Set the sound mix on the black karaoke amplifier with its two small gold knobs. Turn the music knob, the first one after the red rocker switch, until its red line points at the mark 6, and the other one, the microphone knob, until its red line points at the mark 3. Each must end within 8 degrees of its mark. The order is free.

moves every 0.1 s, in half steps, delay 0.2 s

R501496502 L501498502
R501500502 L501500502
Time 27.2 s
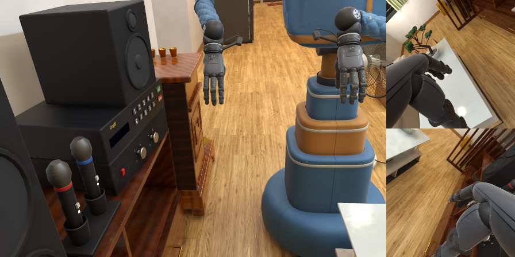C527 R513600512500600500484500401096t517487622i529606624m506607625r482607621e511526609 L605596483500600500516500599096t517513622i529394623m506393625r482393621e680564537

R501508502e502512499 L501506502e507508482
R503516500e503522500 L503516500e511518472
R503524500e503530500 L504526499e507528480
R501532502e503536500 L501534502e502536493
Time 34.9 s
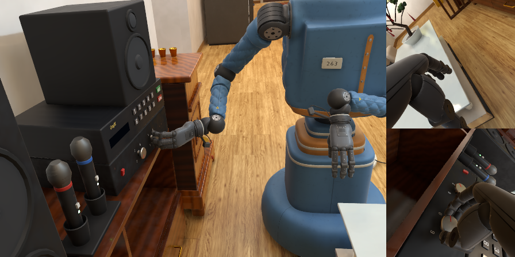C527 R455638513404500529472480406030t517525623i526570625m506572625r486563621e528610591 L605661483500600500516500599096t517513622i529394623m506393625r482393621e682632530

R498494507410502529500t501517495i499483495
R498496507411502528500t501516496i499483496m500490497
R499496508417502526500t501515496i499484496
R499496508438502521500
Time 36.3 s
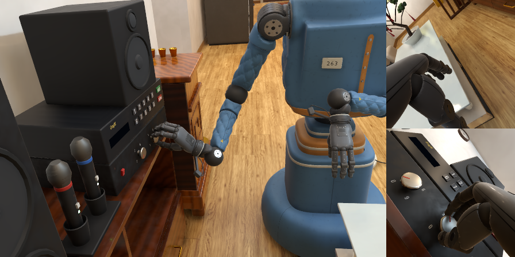C527 R455638512404500528491405469031t518523623i526570625m506571625r486562621e534623568 L605661483500600500516500599096t517513622i529394623m506393625r482393621e682631530

R516496495516502495500t500498500i500502500m500502500r500503500
R517496493534500489500t500494500i501506500m500505500r499507500
R521496485559500482500t499489501i501511500m500510500r498517500
R523496478578500475500t499485501i501514500m500514500
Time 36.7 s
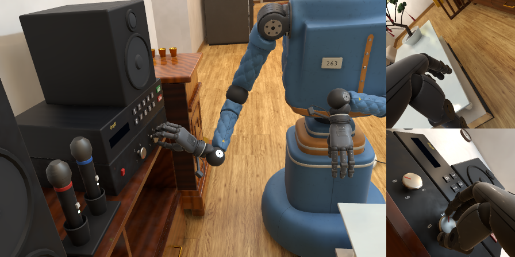C527 R457638512405500530489407465035t518521623i526572625m506573625r486565621e535623569 L605661483500600500516500599096t517513622i529394623m506393625r482393621e682631530

R521496472587500473500t499485501i501514500m500514500r498518500e492476553
R515496469585498474500t499490500r499513500e485478536
R508494467584498475500e473478520
R503494468581500475500e468480504
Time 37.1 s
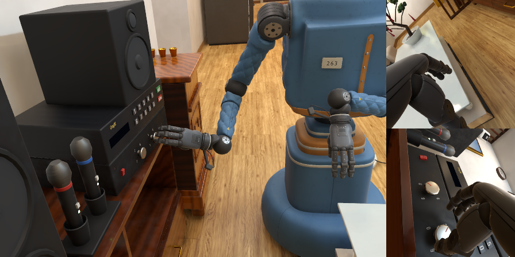C527 R461638507405500530476441423064t517507624i527587625m506588625r484583621e535619580 L605661483500600500516500599096t517513622i529394623m506393625r482393621e682631530

R502496469581500475500e463484487
R499494468581500475500e454486472
R498496467583500474500e444484454
R494496465587500473500e437482435
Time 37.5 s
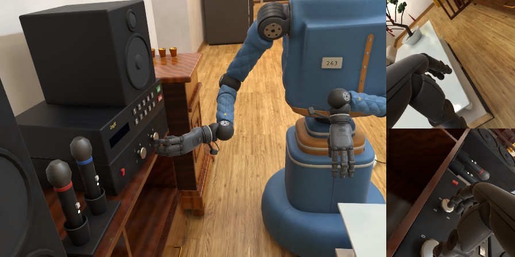C527 R462637499404500529471501404073t517502624i528591625m506592625r483592621e528615582 L605661483500600500516500599096t517513622i529394623m506393625r482393621e682631530

R492496466593500471500
R489496466593500468500
R487496465592500469500
R483496470590500471500
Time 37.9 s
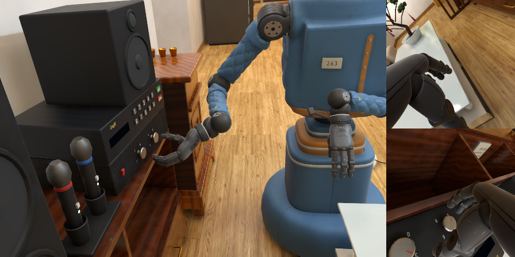C527 R460637491404499529479571433074t517502624i528591625m506592625r483592621e513610563 L605661483500600500516500599096t517513622i529394623m506393625r482393621e682632530

R481494477580500473500
R483494487559500479500
R489496496536500488500
R497496500516498495500
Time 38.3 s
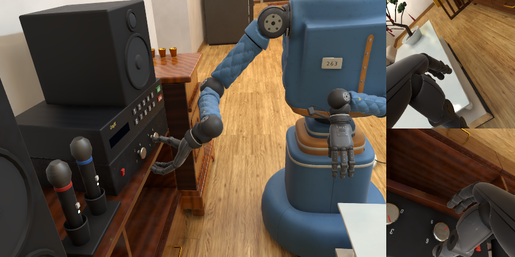C527 R456637485404500529496599489074t517502624i528591625m506592625r483592621e508607543 L605661483500600500516500599096t517513622i529394623m506393625r482393621e682632530

R500496500
hold
hold
hold
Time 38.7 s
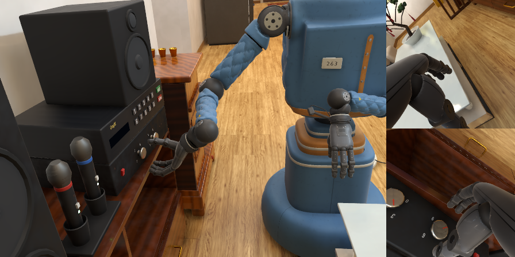C527 R455637484404500529500600500074t517502624i528591625m506592625r483592621e508606541 L605661483500600500516500599096t517513622i529394623m506393625r482393621e682632530

hold
R504494502
hold
R502494503
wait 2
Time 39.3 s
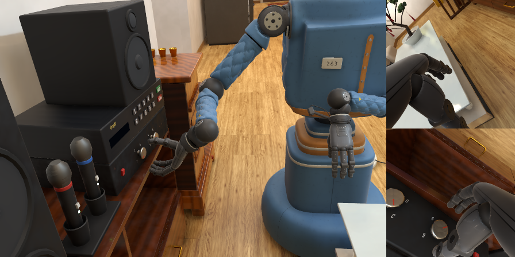C527 R455637484404500528500600500074t517502624i528591625m506592625r483592621e508606541 L605661483500600500516500599096t517513622i529394623m506393625r482393621e682632530

R485498506m500499500
R468498511t500505500i500495500m500494500r501494500
R465496513t500511500i499490500m500488500r501489500
R471496511i499490500m500488500r501489500
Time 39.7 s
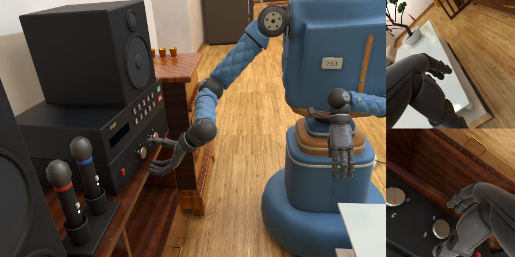C527 R451637485404500529500600500071t517502624i528590625m506590625r484590621e507605542 L605661483500600500516500599096t517513622i529394623m506393625r482393621e682632530

R480496507t500510500i499490500m500488500r501488500
R491496504t500509500i499489500m500487500r501488500
Rt500509500i499488500m500489500r501488500
R501496502t500509500i499494500m500494500r501494500
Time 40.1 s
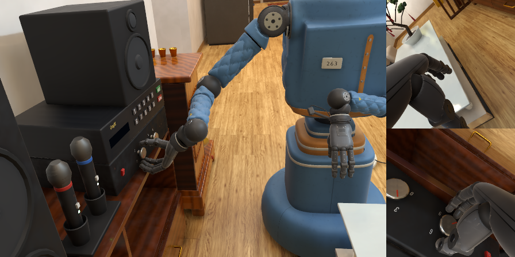C527 R447637487404500529500600500044t517515624i526577625m506574625r485575621e506604543 L605661483500600500516500599096t517513622i529394623m506393625r482393621e682632530

Rt500499500m500498499r500495500
R501492502498500501500t501505498i500495498m500496498r500496500
R501494502488500504500t501516496i499489497m500493497
R501494502472500509500t502526492i499484495m500490496
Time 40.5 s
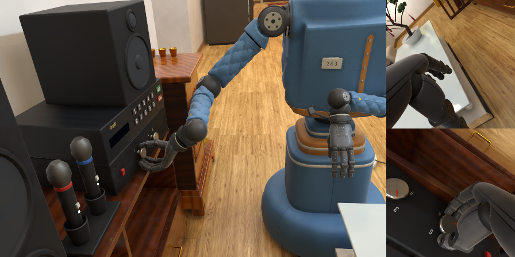C527 R447637487404500529500600500036t517519624i526572625m506572625r486567621e506604543 L605661483500600500516500599096t517513622i529394623m506393625r482393621e682632530

R501494502449502515500t502524494i499484496m500490497
R501496502431500521500t502522495i499483496m500488497r500497500
R501496502422500525500t502517496i499485497m500489497
R501496502417500526500t503520495i499484496m500488497e534528562
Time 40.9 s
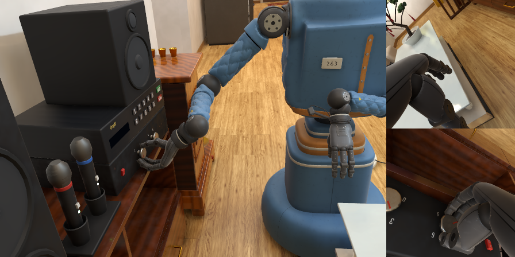C527 R446637487404500529492596472032t516523623i526571625m506571625r486565621e506605548 L605661483500600500516500599096t517513622i529394623m506393625r482393621e683632530

R501496502417500526500t503522494
R501496502417500526500
R501496502416500527500t502520495
R501496502417500526500t502519495i499485496
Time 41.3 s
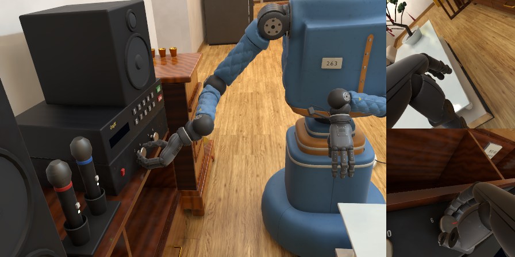C527 R446637487404501529475552418032t517523623i526570625m506571625r486562621e515612565 L605661483500600500516500599096t517513622i529394623m506393625r482393621e683631530

R500496503422500525500t502518495i499486496m500490496e554534502
R501496504426500525500t502517496m500490497
R501496504428502523500
R500496503428502523500t501518496
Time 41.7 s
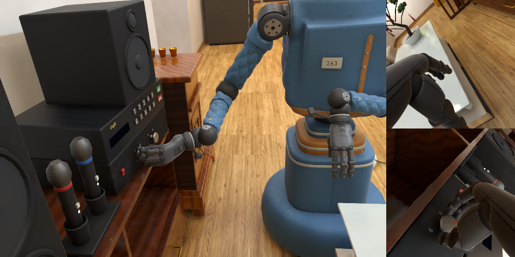C527 R446637486404501529471500404032t517522623i526570625m506571625r486562621e525618567 L605661483500600500516500599096t517513622i529394623m506393625r482393621e683631530

R500498503426502525500
R500498503420500527500
R501496504416500527500
R501496504416502527500
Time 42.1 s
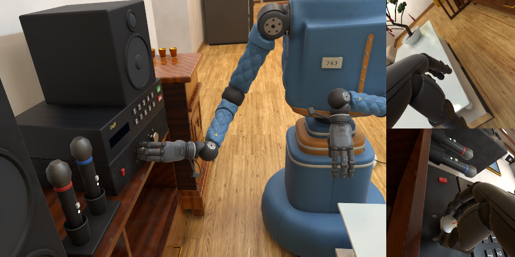C527 R446637486404500529477439424032t517522623i526570625m506571625r486562621e530623558 L605661483500600500516500599096t517513622i529394623m506393625r482393621e683631530

R500496503417502526500
R500496503421502524500
R501496504429502522500
R501498504447502516500
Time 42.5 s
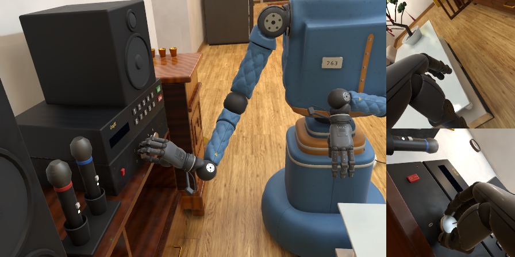C527 R446637486404500528491406467032t516522623i526570625m506571625r486562621e530622543 L605661483500600500516500599096t517513622i529394623m506393625r482393621e683631530

R501496504467502509500
hold
hold
R502496503t503516496i499488497m500491497
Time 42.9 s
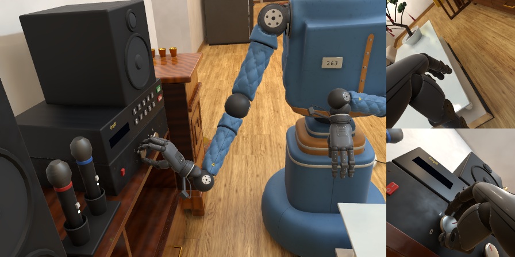C527 R446637486404500528500400501032t516522623i526570625m506571625r486562621e530617524 L605661483500600500516500599096t517513622i529394623m506393625r482393621e682631530

R504496502t501507499i500495499m500496499
R510496500t500499500i500501500m500501500
R518496497t500499500i500501500m500501500r500501500
R532496493t500498500i500502500m500502500r500503500
R546496488t500497500i500503500m500503500r500504500e526518505
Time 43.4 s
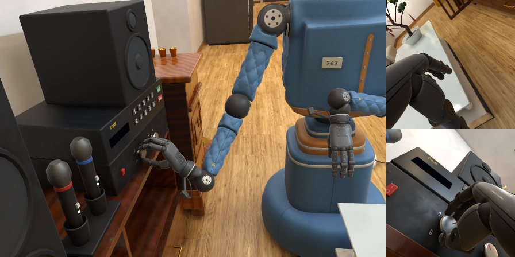C527 R447637486404500528500400501033t516522623i526571625m506572626r486562621e530618524 L605661483500600500516500599096t517513622i529394623m506393625r482393621e682631530

R560496483t500492500i501508500m500508499r499512500e536520505
R569494482t501488500i501512500m500512499r498517500e536520505
R567494483t501484500i502516500m500515499r498522500e532516503
R558496484t501483500i502517500m500517500r498517500
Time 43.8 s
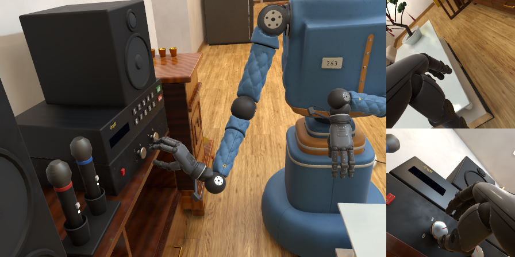C527 R459637482404500529500400501049t516514623i526579625m506580625r485574622e538622527 L605661483500600500516500599096t517513622i529394623m506393625r482393621e682631530

R545496487t500485501i502516500m500517500r499516500
R532494493t500486499i501513499m500517499r498519499
R518496497t500489498i501508499m500511500
Ri501506499m500506500r499509499
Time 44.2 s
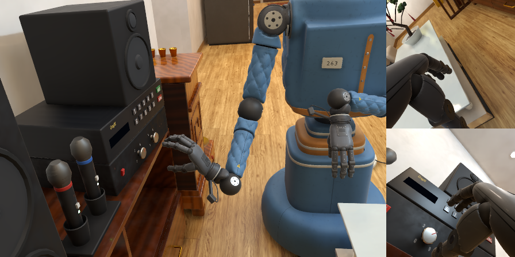C527 R469637479404500529500400501086t517496624i528598625m506598625r483594622e542624528 L605661483500600500516500599096t517513622i529394623m506393625r482393621e682631530

R501496502
hold
hold
hold
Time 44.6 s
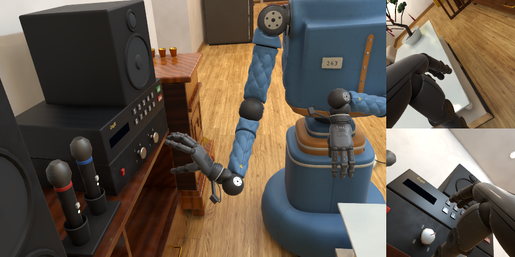C527 R470637479404500529500400501096t517487622i529606624m506607625r482606621e543625528 L605661483500600500516500599096t517513622i529394623m506393625r482393621e682631530

hold
hold
hold
hold
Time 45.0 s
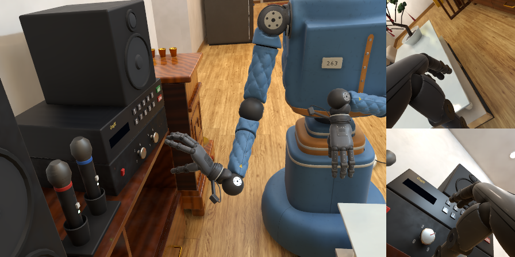C527 R470637479404500529500400501096t517487622i529606624m506607625r482606621e543625528 L605661483500600500516500599096t517513622i529394623m506393625r482393621e682631530

hold
hold
hold
hold
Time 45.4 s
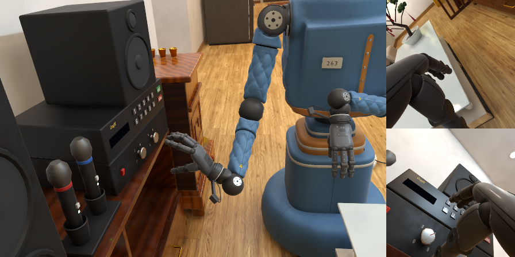C527 R470637479404500529500400501096t517487622i529606624m506607625r482606621e543625528 L605661483500600500516500599096t517513622i529394623m506393625r482393621e682631530

done
